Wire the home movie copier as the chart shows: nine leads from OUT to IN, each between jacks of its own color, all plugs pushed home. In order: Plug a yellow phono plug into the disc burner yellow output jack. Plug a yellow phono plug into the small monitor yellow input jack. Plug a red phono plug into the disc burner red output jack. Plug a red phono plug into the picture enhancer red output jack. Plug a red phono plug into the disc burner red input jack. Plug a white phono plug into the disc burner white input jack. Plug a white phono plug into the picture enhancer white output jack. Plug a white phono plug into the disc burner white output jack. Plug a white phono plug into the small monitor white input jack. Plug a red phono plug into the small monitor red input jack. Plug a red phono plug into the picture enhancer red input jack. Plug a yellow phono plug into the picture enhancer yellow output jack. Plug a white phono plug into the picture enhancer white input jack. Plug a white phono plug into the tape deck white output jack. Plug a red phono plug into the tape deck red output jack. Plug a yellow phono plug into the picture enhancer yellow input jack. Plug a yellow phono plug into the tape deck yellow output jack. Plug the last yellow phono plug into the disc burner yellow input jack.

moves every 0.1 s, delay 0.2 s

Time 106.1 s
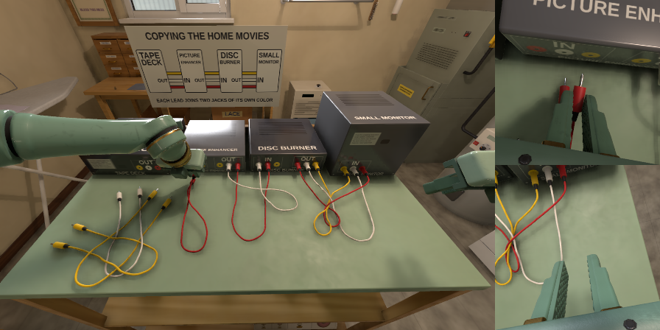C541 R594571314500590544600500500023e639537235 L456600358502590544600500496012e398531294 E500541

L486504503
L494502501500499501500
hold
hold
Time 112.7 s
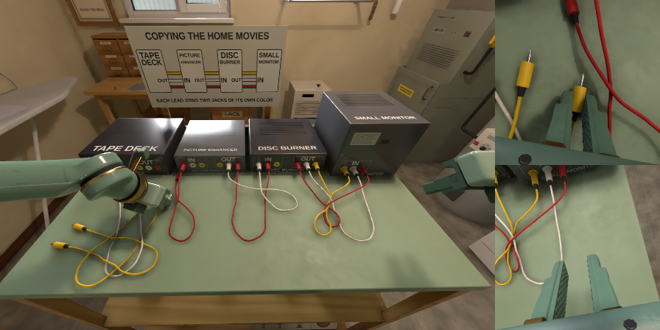C541 R594571314500590544600500500023e639537235 L442606337513590543595500470012e378533275 E500541

L518471512500495500500
L527480519500492500500
L534489524500491500500
L539496527500489500500
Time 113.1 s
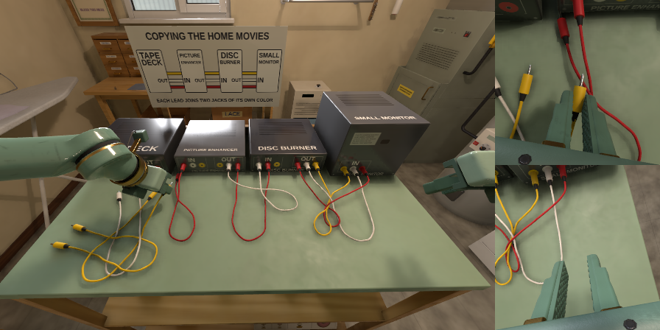C541 R594571314500590544600500500023e639537235 L450594342511590543597500476012e384528282 E500541

L540498527500488500500
L540500527500489500500
L537501525501490500500
L531506520501492500500
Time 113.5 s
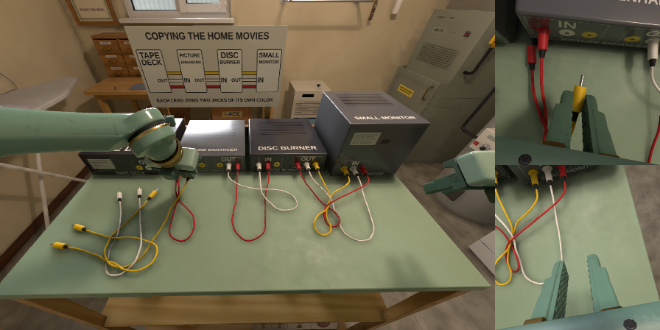C541 R594571314500590544600500500023e639537235 L466593353504590543600500492012e402526296 E500541

L522510515501495500500
L514515509501497500500
L508517505
L505514503
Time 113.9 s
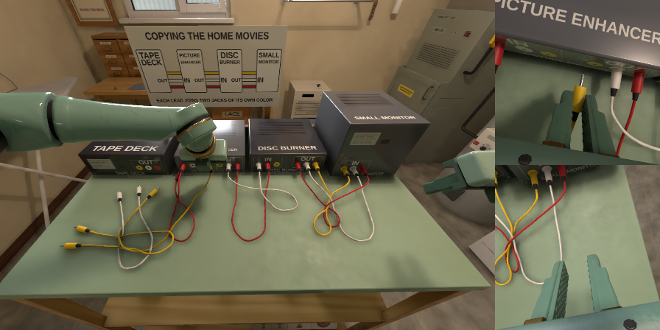C541 R594571314500590544600500500023e639537235 L476596359500590543600500501012e415529302 E500541

L503509503
L501504502
hold
hold
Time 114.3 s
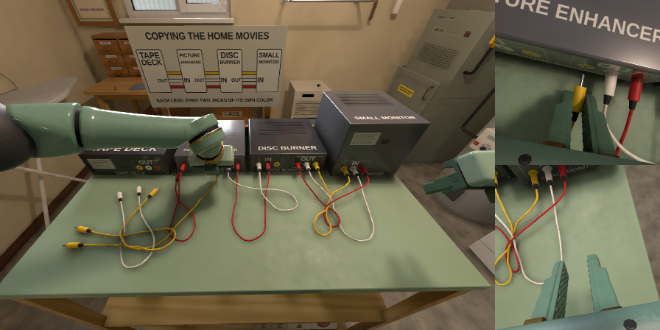C541 R594571314500590544600500500023e639537235 L478601361499590544600500501012e418532303 E500541

hold
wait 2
L500500500
L501500502
L501500504
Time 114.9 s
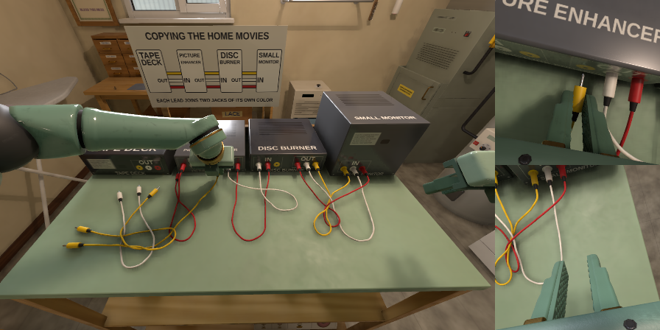C541 R594571314500590544600500500023e639537235 L478602361499590544600500501012e418532303 E500541

L501500505
L500500505
L500499506
L500499506
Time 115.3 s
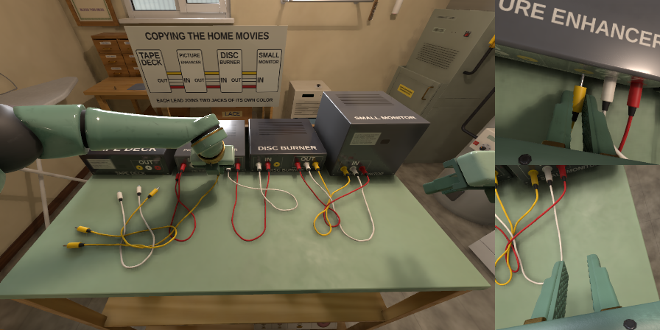C541 R594571314500590544600500500023e639537235 L479602363499590544600500501012e419533304 E500541

L500499506
L500499507
L500499508502500500500
L500499508
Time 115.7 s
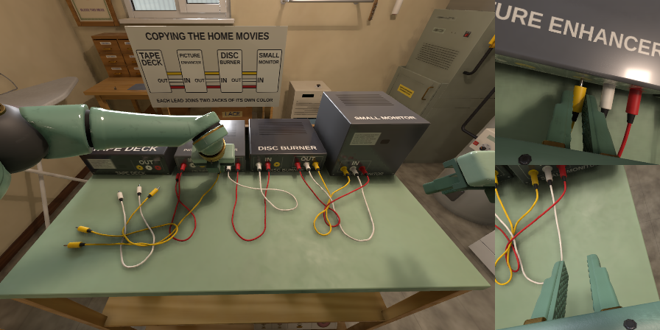C541 R594571314500590545600500500023e639537235 L478602365499590543600500501012e420533304 E500541

L500499510
L500499510
hold
hold
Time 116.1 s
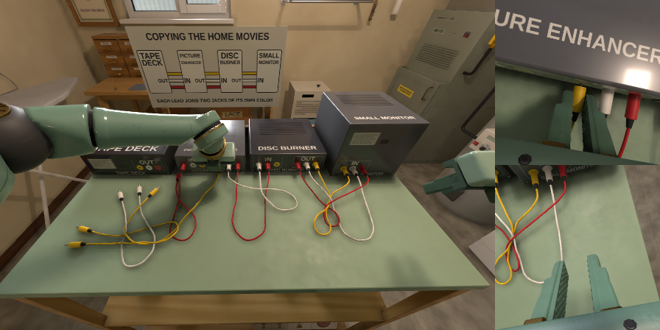C541 R594571314500590545600500500023e639537235 L479602367499590543600500502012e421534305 E500541

L499499503
L499499500503501500510
L500499500502500500507
hold
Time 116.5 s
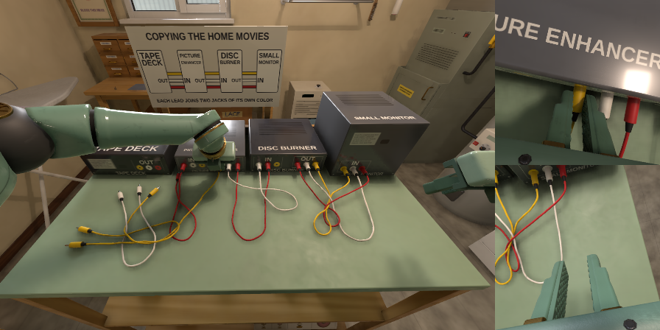C541 R594571314500590544600500500023e639537235 L478602367499590544600500501012e420533304 E500541

hold
L499499499
L498495499
L495489498
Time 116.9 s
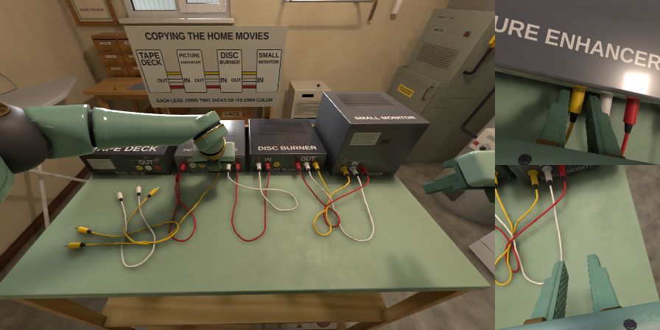C541 R594571314500590544600500500023e639537235 L478602367499589545600500502019e420533304 E500541

L486484494500498500500
L474483491500496500500
L461488487500494500500
L453494484500493500507
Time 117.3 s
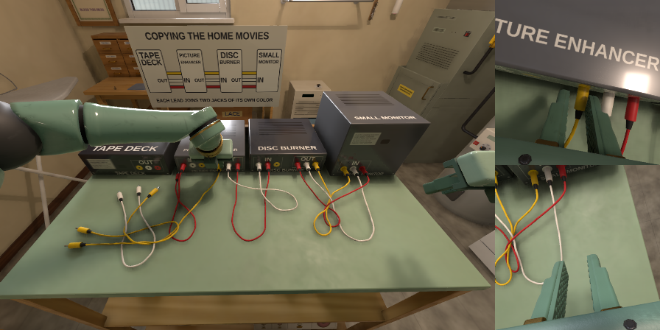C541 R594571314500590544600500500023e639537235 L473597365498589545600500504019e415529302 E500541

L449498482499492500500
L448500482499491500500
L447500482499491500500
L448500482499491500500
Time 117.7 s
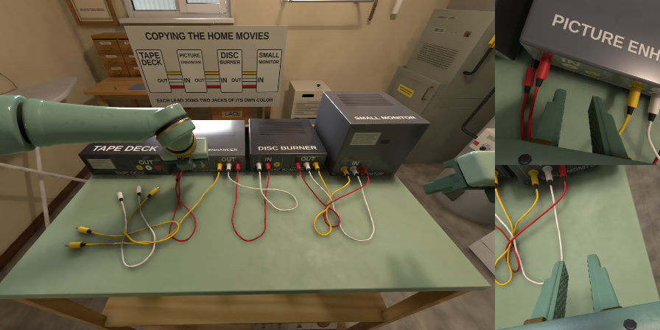C541 R594571314500590544600500500023e639537235 L452595358493589545599500515026e398527294 E500541

L448500482499491500500
L450501483500491500500
L456503485500493500500
L464505488500495501500
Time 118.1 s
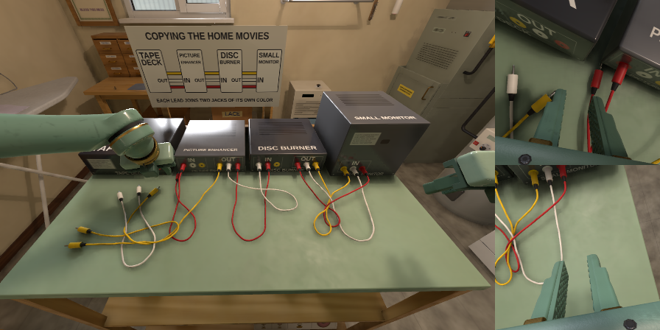C541 R594571314500590544600500500023e639537235 L431595351488589543596499527026e384528282 E500541

L476506491499497501500
L487505495
L495503498
L499501499500500500500
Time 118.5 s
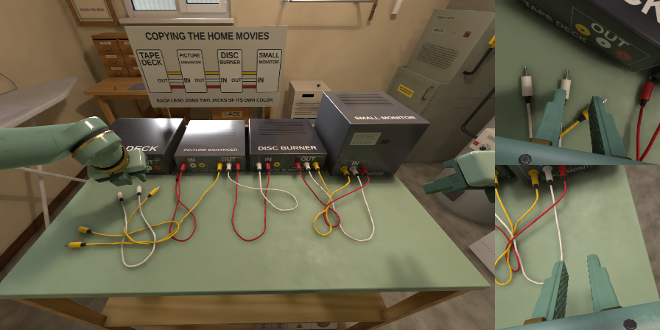C541 R594571314500590544600500500023e639537235 L420597347486590542595500532026e378529275 E500541

hold
hold
L498507502500498500496
L495515504500496500500
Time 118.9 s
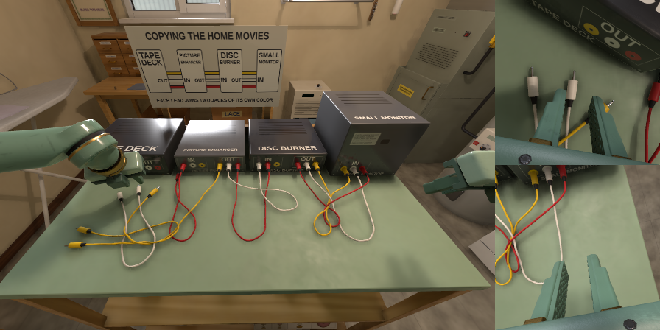C541 R594571314500590544600500500023e639537235 L419598347486590542595500532023e378530275 E500541

L494522504500495500500
L496524503500495500500
L497519502
L499512500
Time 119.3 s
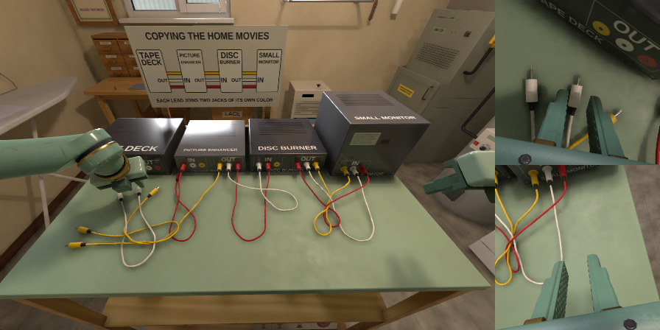C541 R594571314500590544600500500023e639537235 L417606349483590541592500538022e379533277 E500541

L500505499
hold
L500500500
L500500500500500500478
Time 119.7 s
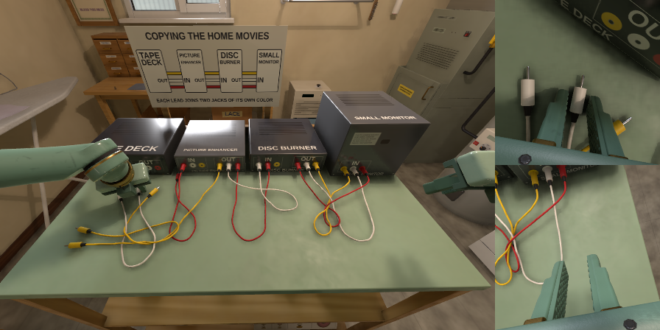C541 R594571314500590544600500500023e639537235 L417610349483590541592500539022e380535278 E500541

hold
hold
hold
L500498499
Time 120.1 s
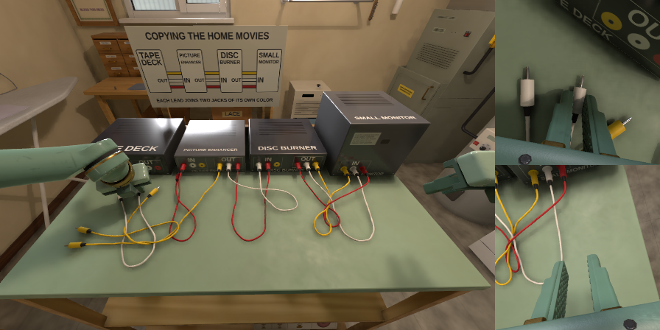C541 R594571314500590544600500500023e639537235 L417610349483590541592500539012e380535278 E500541

L500494499
L500488500
L502477501
L506468502500501500500
L516467504500504500500
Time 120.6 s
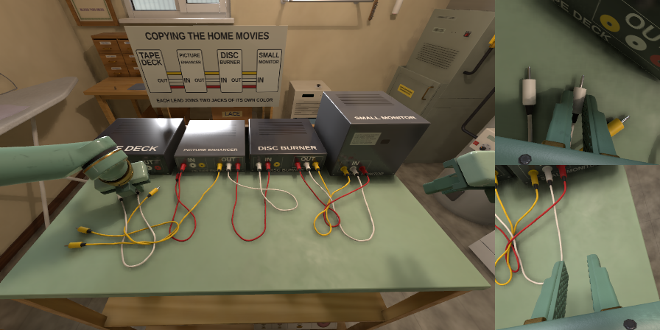C541 R594571314500590544600500500023e639537235 L417606349483590541592500539012e379533277 E500541

L527472508500508500500
L540481512499512500500
L548490514499515500500
L552498515499517500500
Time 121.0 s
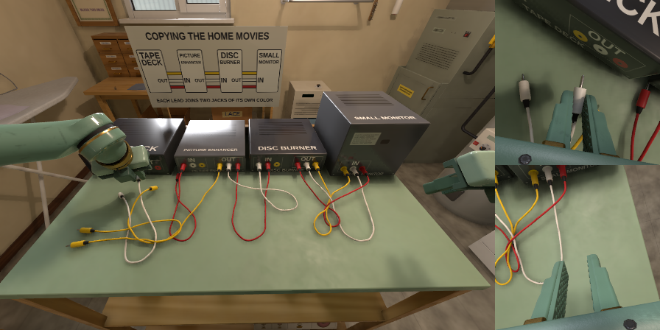C541 R594571314500590544600500500023e639537235 L428593352487590542596500529012e384527281 E500541

L551501515500517499500
L543505512500514499500
L533510509500510499500
L522515506
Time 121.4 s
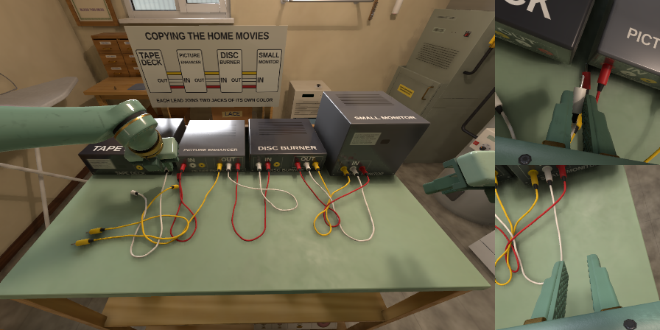C541 R594571314500590544600500500023e639537235 L449594358497590543600500506012e395527291 E500541

L513518503501502500500
L507515501
L504510501
hold
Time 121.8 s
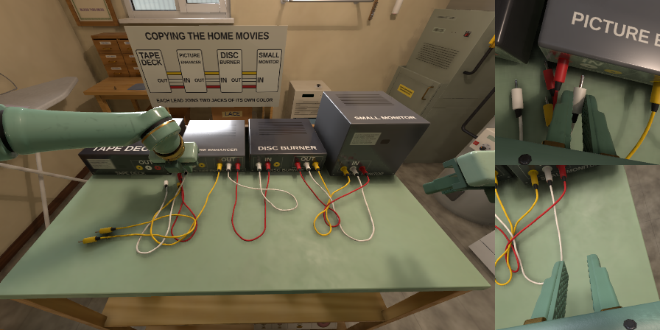C541 R594571314500590544600500500023e639537235 L455600360499590543600500502012e400531295 E500541

hold
hold
hold
L500500502
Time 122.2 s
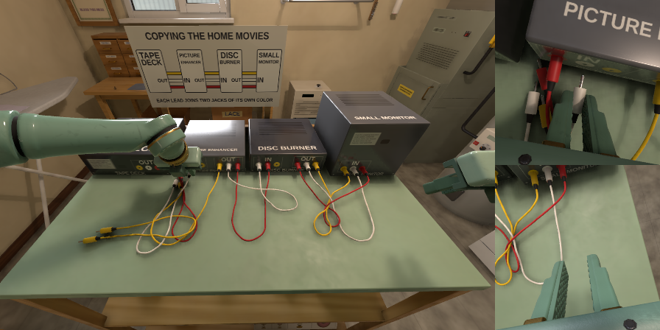C541 R594571314500590544600500500023e639537235 L456602360499590543600500502012e400532295 E500541

L500501504
L500500505
L499499505501499500500
L499499505
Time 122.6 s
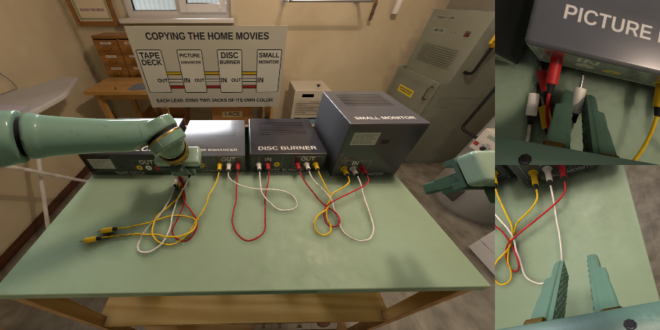C541 R594571314500590544600500500023e639537235 L456602362499590543600500502012e401532296 E500541

L500500505
L500500506
L500500506
L499499506501500500500
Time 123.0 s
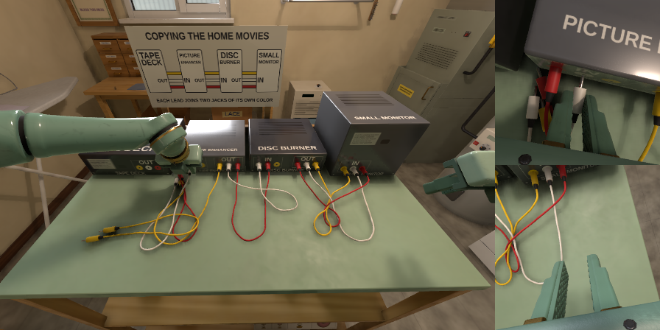C541 R594571314500590544600500500023e639537235 L456602364499590543600500502012e402532297 E500541

L499499507502500500500
L499499508
L499499508502500500500
L499499509
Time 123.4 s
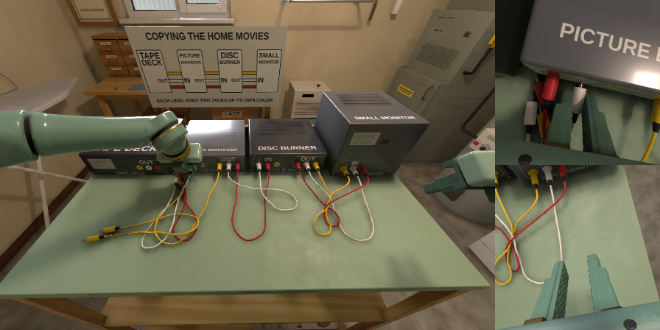C541 R594571314500590545600500500023e639537235 L456602366499590544600500502012e403533297 E500541

L499499510
hold
L499498506
hold
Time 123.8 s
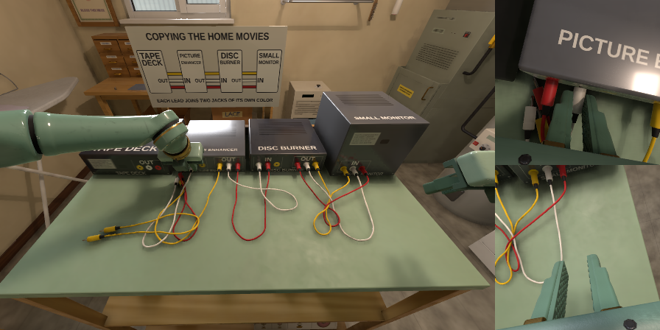C541 R594571314500590545600500500023e639537235 L456602367499590543600500502012e404533298 E500541

hold
hold
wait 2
L499498503
L499498501503500500510
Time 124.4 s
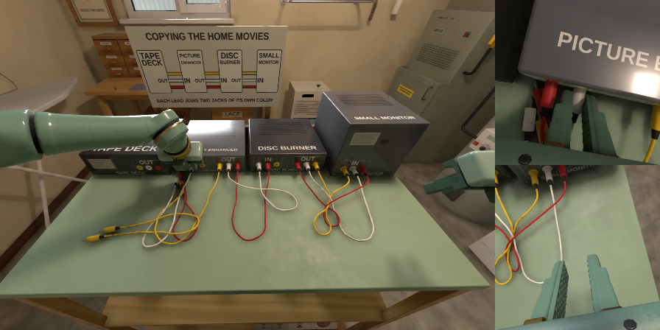C541 R594571314500590545600500500023e639537235 L456602367499590543600500502012e404533298 E500541

L499498500502500500507
hold
L500500499
L500499499
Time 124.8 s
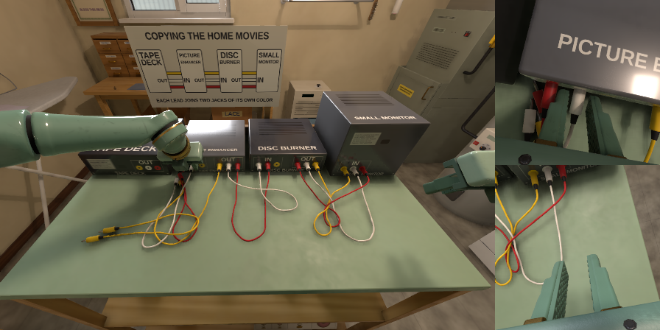C541 R594571314500590544600500500023e639537235 L456602367499589545600500502019e403533297 E500541

L499495498
L496489496
L489485490500499500500
L481484483
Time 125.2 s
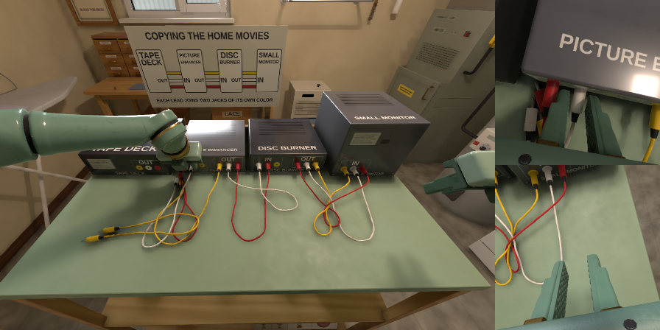C541 R594571314500590544600500500023e639537235 L455599366499589545600500502019e402532296 E500541

L476491479499498500500
L475500478499498500507
L482505483
L489505490
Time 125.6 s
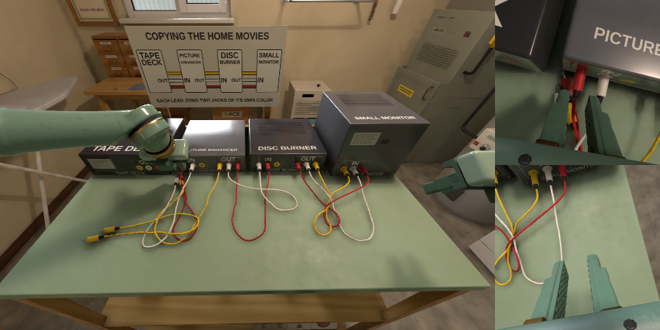C541 R594571314500590544600500500023e639537235 L445597358498589545600500505026e393529290 E500541

hold
L499501498
hold
hold
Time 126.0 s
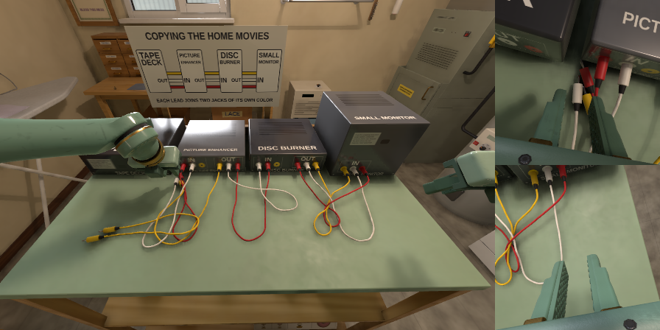C541 R594571314500590544600500500023e639537235 L443598356498589545600500505026e390530288 E500541

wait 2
L501503492500496500486
L503507485500492500500
L503513484500491500500
L503518488500492500500
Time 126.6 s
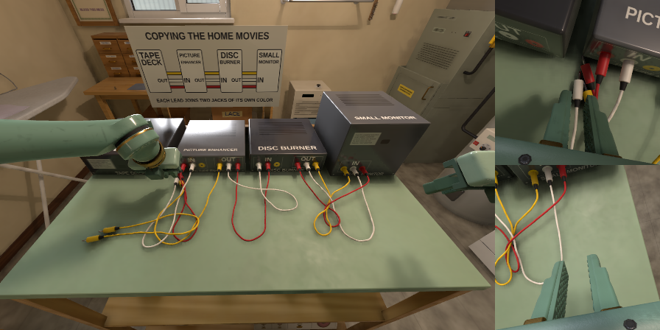C541 R594571314500590544600500500023e639537235 L444599353495589544599500510012e390530288 E500541

L502521494
L501519499500498500500
L500512500
hold
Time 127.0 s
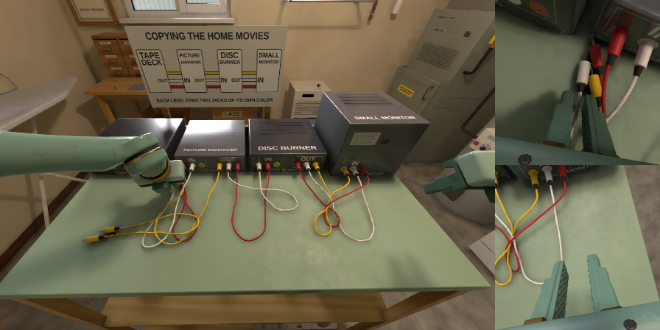C541 R594571314500590544600500500023e639537235 L445607350492590544598500518012e392534290 E500541

hold
L500499499500500500488
hold
hold
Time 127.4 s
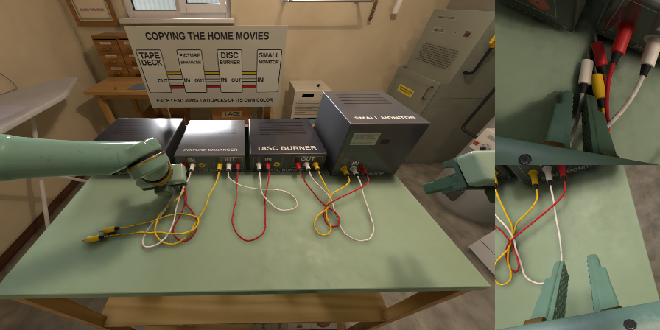C541 R594571314500590544600500500023e639537235 L445608350492590544598500518012e392534290 E500541

hold
hold
L500500500
hold
